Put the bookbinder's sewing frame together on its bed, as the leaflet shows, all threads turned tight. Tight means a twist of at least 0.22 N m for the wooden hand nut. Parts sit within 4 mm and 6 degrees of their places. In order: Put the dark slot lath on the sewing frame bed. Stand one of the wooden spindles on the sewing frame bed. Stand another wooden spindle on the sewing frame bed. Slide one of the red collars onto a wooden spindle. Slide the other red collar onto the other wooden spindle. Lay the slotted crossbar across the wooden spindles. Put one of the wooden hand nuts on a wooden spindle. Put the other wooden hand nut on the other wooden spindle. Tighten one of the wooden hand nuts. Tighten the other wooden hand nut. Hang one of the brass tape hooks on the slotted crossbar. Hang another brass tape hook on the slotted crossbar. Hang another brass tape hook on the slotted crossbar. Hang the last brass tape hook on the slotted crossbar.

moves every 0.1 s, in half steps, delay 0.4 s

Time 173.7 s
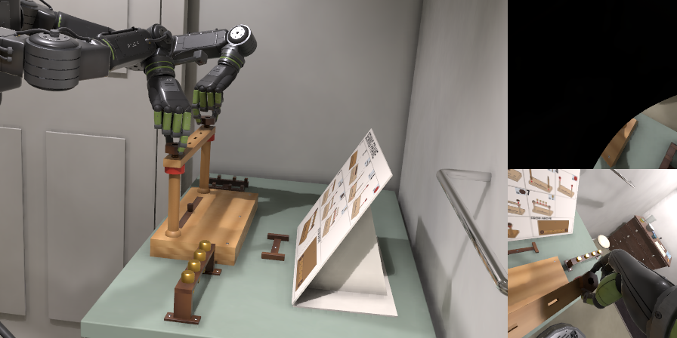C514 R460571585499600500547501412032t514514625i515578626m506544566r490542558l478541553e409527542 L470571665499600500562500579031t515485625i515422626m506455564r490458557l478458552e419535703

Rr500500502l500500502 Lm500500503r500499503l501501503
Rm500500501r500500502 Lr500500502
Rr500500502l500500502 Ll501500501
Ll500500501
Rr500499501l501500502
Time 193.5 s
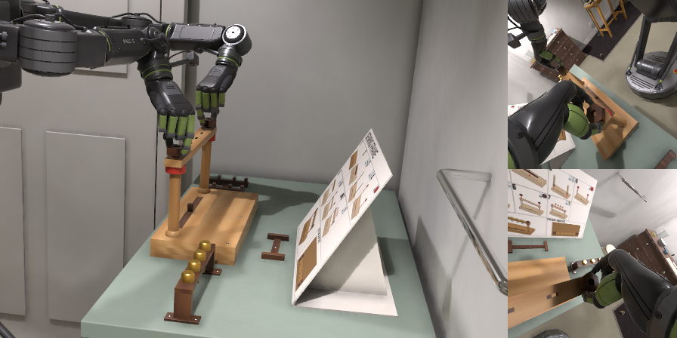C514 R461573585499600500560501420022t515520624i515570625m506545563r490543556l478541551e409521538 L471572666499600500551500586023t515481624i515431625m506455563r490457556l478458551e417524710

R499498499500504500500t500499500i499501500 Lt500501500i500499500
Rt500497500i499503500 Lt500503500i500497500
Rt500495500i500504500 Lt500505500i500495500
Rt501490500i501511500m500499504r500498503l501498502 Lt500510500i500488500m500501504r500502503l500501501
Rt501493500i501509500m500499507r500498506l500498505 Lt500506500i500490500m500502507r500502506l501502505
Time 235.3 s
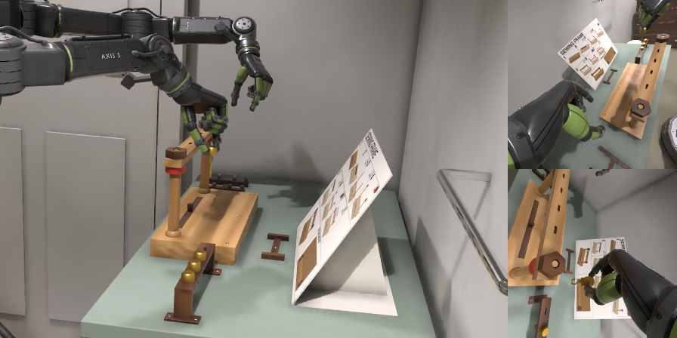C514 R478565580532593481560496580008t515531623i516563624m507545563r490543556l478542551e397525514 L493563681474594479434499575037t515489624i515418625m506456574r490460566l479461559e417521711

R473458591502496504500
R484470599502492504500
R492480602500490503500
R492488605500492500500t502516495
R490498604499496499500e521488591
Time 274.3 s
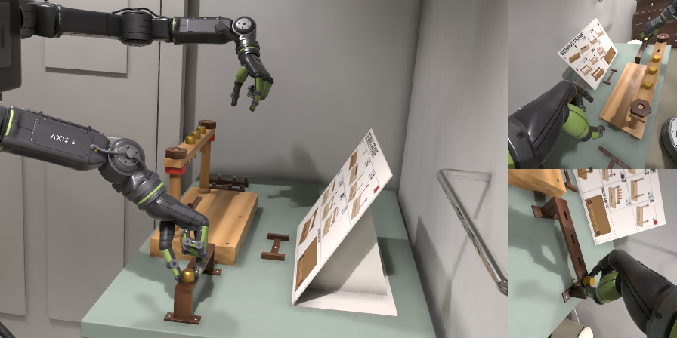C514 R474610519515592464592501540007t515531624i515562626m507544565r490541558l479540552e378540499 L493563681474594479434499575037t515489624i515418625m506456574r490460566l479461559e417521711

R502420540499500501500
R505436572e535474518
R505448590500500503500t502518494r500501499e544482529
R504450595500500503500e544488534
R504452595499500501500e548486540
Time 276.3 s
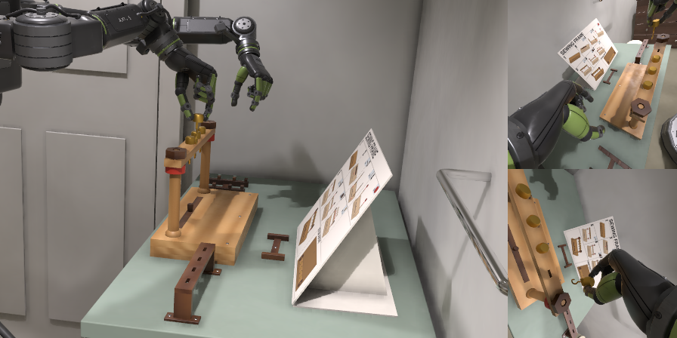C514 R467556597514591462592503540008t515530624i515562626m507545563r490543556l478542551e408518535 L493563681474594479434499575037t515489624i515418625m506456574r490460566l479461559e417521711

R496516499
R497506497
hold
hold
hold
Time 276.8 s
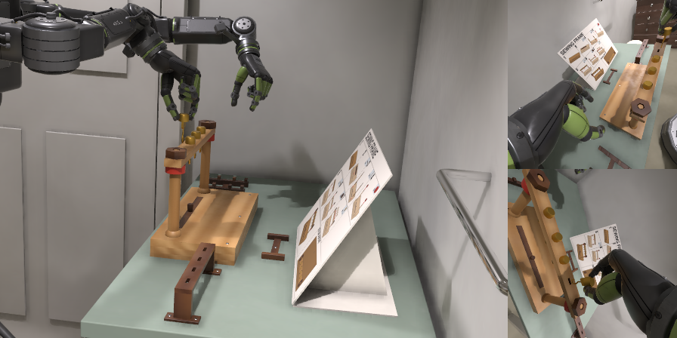C514 R462560605515592463592501540008t515530624i515562626m507545563r490543556l478542551e409521539 L493563681474594479434499575037t515489624i515418625m506456574r490460566l479461559e417521711

R498498496503500500500
R500498494504500501500
R500500494504500501500
R499504499
R499506499
R501506496
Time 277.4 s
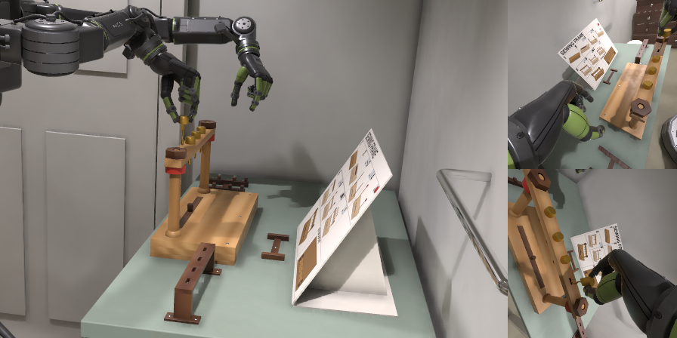C514 R462561605515592464592501539008t515530624i515562626m507545563r490543556l478542551e409521539 L493563681474594479434499575037t515489624i515418625m506456574r490460566l479461559e417521711

R501506496
R498508496e500498500
R497508497
R497508500
R497510500
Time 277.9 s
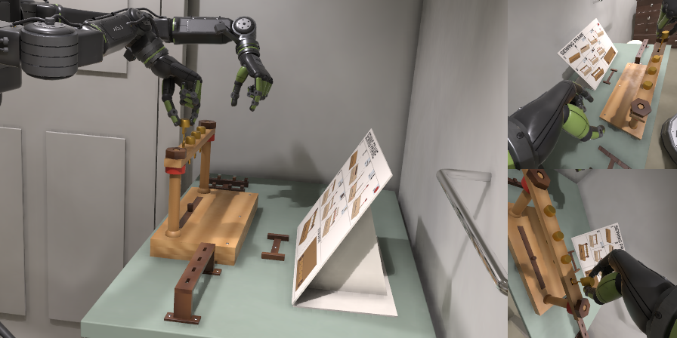C514 R463563604514593465592501540008t515530624i515562626m507545563r490543556l478542551e409523538 L493563681474594479434499575037t515489624i515418625m506456574r490460566l479461559e417521711

R496508499
R497508497
R497508497
R497508497
R496508499
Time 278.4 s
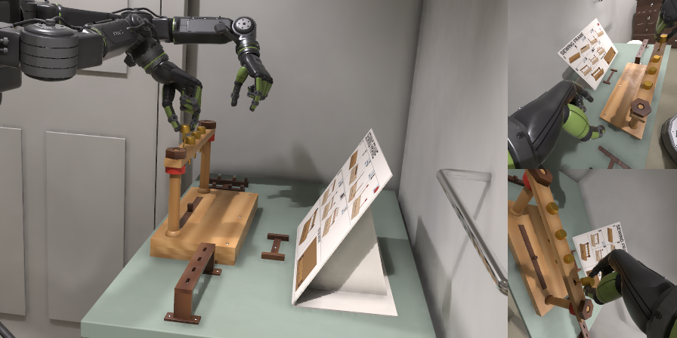C514 R462566604514593465592501540008t515530624i515562626m507545563r490543556l478542551e409523538 L493563681474594479434499575037t515489624i515418625m506456574r490460566l479461559e417521711

R496508499
R499508499
R499510499
R496508499
R497504497
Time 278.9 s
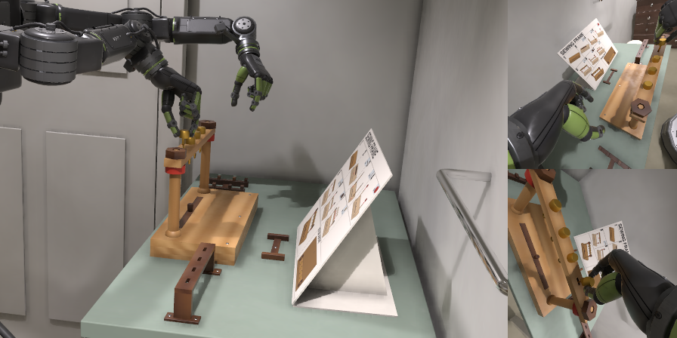C514 R462569604514592465592501540008t515530624i515562626m507545563r490543556l478542551e409525538 L493563681474594479434499575037t515489624i515418625m506456574r490460566l479461559e417521711

R500504497
R499506499
R496508499
R497508497
R497508497
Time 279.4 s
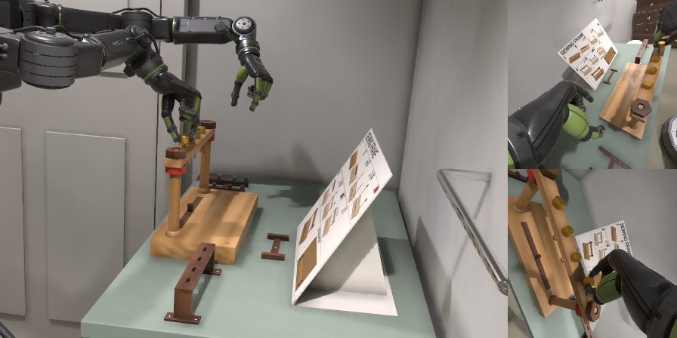C514 R462572604514593465592501540008t515530624i515562626m507545563r490543556l478542551e408527538 L493563681474594479434499575037t515489624i515418625m506456574r490460566l479461559e417521711

R497508497
R497508500
R499504499
R496502499
hold
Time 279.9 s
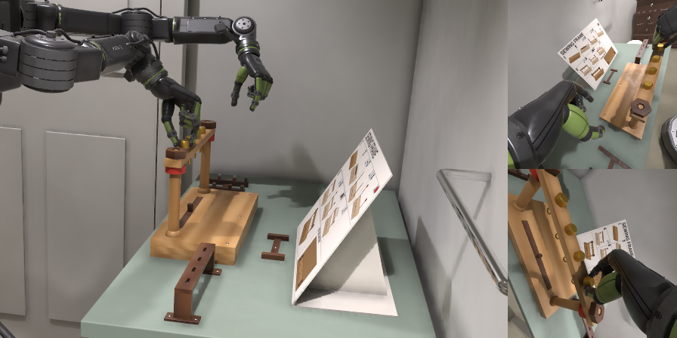C514 R462574604514593465592501540008t515530624i515562626m507545563r490543556l478542551e408528538 L493563681474594479434499575037t515489624i515418625m506456574r490460566l479461559e417521711

hold
R499498499500500500500
hold
hold
hold
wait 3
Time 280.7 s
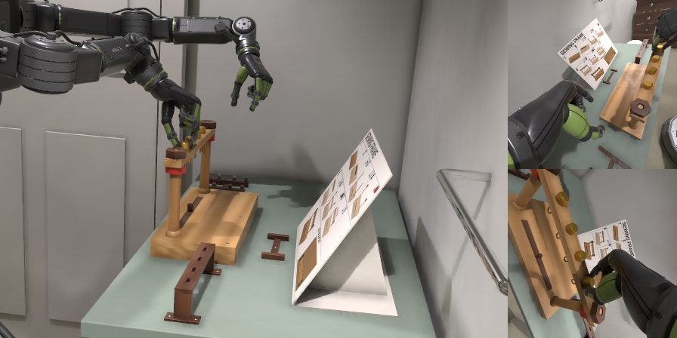C514 R462575604515592465592500539008t515530624i515561626m507545563r490543556l478542551e408529538 L493563681474594479434499575037t515489624i515418625m506456574r490460566l479461559e417521711

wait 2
Rt501509497i502491497
Rt500499500i500499500
Rt500498500i500502500
Rt500497500i500504500
Rt500492500i500512500m500500502r500499502l500499501
Rt500492500i500512500m500500504r500498506l501498505
Rt500496500m500500506r500499504l500499504
Ri500501500m499500506r500499503l500499503
R496488502m499500505r500499505l501499504
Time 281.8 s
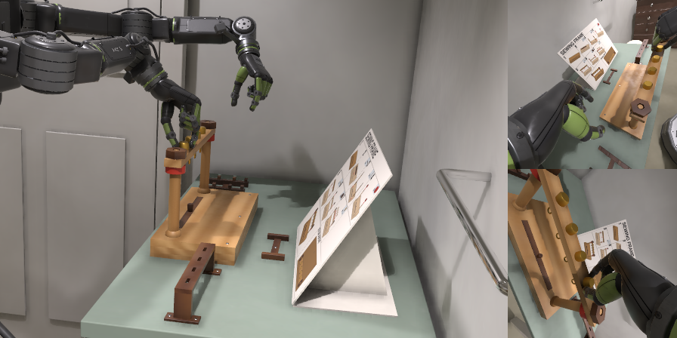C514 R462575604515592465592500540013t515526624i515564625m507545563r490543556l478541551e408529538 L493563681474594479434499575037t515489624i515418625m506456574r490460566l479461559e417521711

R492474506i500498500m500499505l501499504
R485458508t500488501i500511500r500501503l501500503
R473444503t500479501i500521500r500500502
R464434492501500501500t500481500r500500501l500500501
R456434480
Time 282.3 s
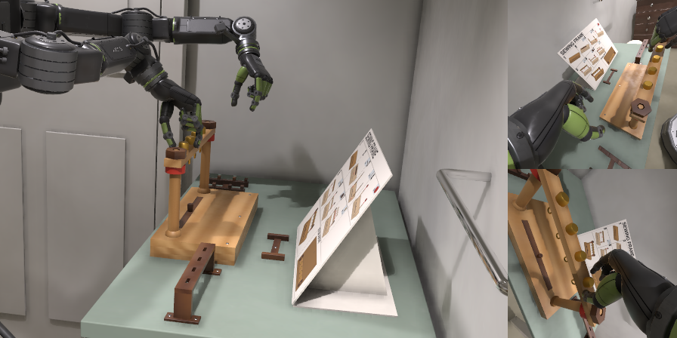C514 R462573605515592465592500539023t515521624i515574626m506544572r490540563l479539557e409527539 L493563681474594479434499575037t515489624i515418625m506456574r490460566l479461559e417521711

R456440477
R462448479e496468486
R469456483
R475466489499500499500
R483480492
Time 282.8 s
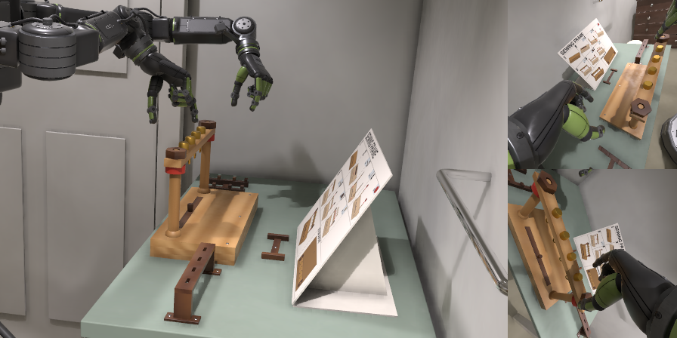C514 R454558603515593466592500540054t515500625i515594626m506544574r490540566l479539559e408520535 L493563681474594479434499575037t515489624i515418625m506456574r490460566l479461559e417521711

hold
hold
hold
hold
hold
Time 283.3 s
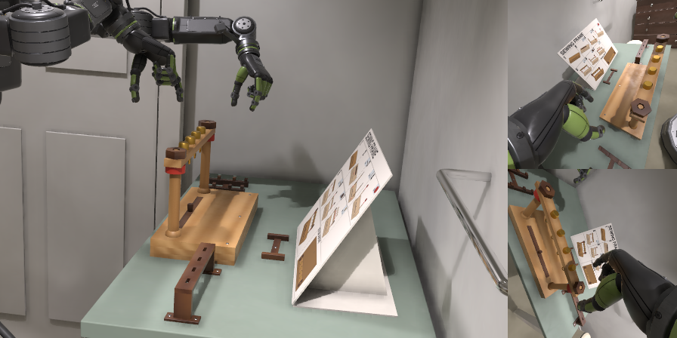C514 R448549600515592465592500540055t515499624i515594626m506544574r490540566l479539560e407516532 L493563681474594479434499575037t515489624i515418625m506456574r490460566l479461559e417521711

hold
hold
hold
hold
R497498497
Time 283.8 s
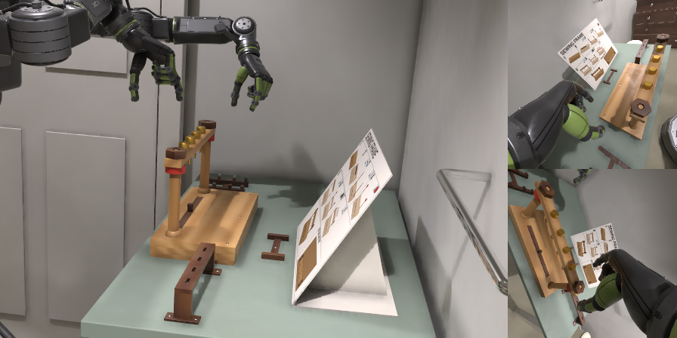C514 R448549600515592465592500540055t515499624i515594626m506544574r490540566l479539560e407516532 L493563681474594479434499575037t515489624i515418625m506456574r490460566l479461559e417521711

hold
hold
hold
hold
hold
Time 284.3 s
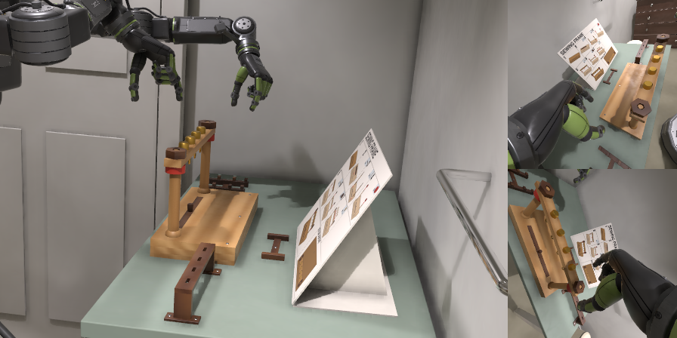C514 R448549600515592465592500540055t515499624i515594626m506544574r490540566l479539560e407516532 L493563681474594479434499575037t515489624i515418625m506456574r490460566l479461559e417521711

done
